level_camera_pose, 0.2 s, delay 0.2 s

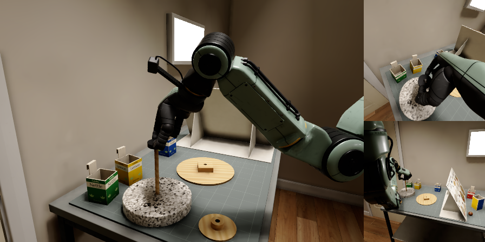R -65 201 519, -37 92 -12, -17 6 98, 22, tips 23 28 129, 23 84 130, 8 54 76, -14 51 68. Base. Camera 375, 0 26 97, 100 0 0
R484550380463592488483506598022t500500500i500500500m500500500r500500500 B500500500

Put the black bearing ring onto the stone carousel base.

R484553380463592488483506598006t500506498i501495498
